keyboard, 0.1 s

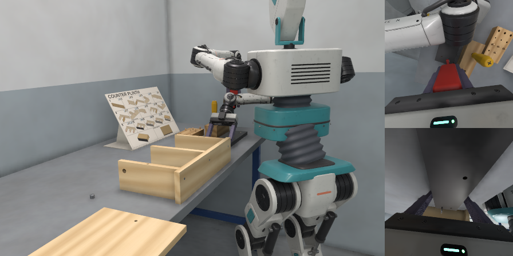R 106 402 1442, -30 75 -59, 89 -1 -46, 100. L 216 253 1701, 0 100 0, -100 0 -1, 42. Base. Camera 420, -1 21 98, 100 3 0

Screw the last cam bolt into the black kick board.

R> r9 z24 L> a3 r1 w3 i1 e4 x10
